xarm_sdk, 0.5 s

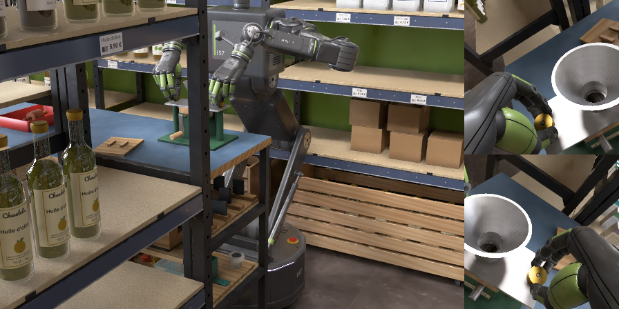R 504 32 136, -2 19 -98, 99 10 0, 18, tips 12 31 123, 25 64 125, 5 64 125, -10 42 56, -22 42 51. L 505 192 136, -1 -20 -98, -100 4 1, 16, tips 19 -31 124, 23 -61 124, 6 -63 124, -10 -43 56, -22 -41 51. Base. Camera 2107 1172 607, -82 -48 -32, -50 86 -1
right.set_servo_cartesian([504.4, 32.2, 136.5, 179.9, -11.0, 96.0])
right.set_gripper_position(157)
right.move_thumb(12.0, 31.3, 123.5)
right.move_index(24.8, 63.8, 125.0)
right.move_middle(5.3, 64.3, 125.1)
right.move_ring(-10.1, 42.2, 56.1)
right.move_little(-21.9, 41.5, 50.9)
left.set_servo_cartesian([505.3, 192.3, 135.5, 179.7, -11.3, -92.1])
left.set_gripper_position(146)
left.move_thumb(18.9, -30.8, 124.0)
left.move_index(23.5, -61.2, 124.4)
left.move_middle(6.3, -63.3, 124.3)
left.move_ring(-10.1, -43.4, 55.7)
left.move_little(-21.8, -41.4, 51.0)
base.move(0.0, 0.0, 0.0)

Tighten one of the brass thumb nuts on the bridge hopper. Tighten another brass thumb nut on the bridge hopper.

right.set_servo_cartesian([504.2, 32.4, 136.5, 180.0, -11.1, 95.5])
right.set_gripper_position(21)
right.move_thumb(28.0, 57.4, 113.5)
right.move_index(20.8, 47.8, 120.0)
right.move_middle(5.1, 50.5, 119.3)
right.move_ring(-10.1, 42.7, 55.5)
right.move_little(-21.2, 40.7, 51.5)
left.set_servo_cartesian([505.6, 192.0, 135.4, 179.6, -11.4, -110.2])
left.set_gripper_position(6)
left.move_thumb(8.5, -57.5, 111.8)
left.move_index(22.2, -51.7, 121.0)
left.move_middle(6.3, -52.7, 119.8)
left.move_ring(-10.2, -43.7, 55.4)
left.move_little(-21.0, -40.6, 51.8)
base.move(0.1, 0.1, 0.0)
